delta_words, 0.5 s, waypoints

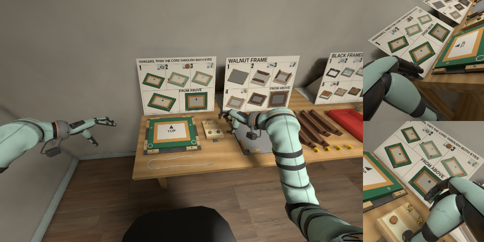R 188 405 340, -35 93 14, -39 -28 88, 40, tips 13 3 100, 13 74 99, 5 37 62. L -308 408 288, 32 94 14, -53 31 -79, 81, tips 13 10 103, 18 -89 104, 3 -90 105. Base. Head -5 42. Camera 519, 1 75 66, 100 -1 0

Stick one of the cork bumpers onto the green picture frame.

R left 12 down 35 away 6 tipnear 8 cw 22 tipleft 5 close 21t500517490i501484490m500500498 L left 1t500500500i500500500m500500500 B501501500
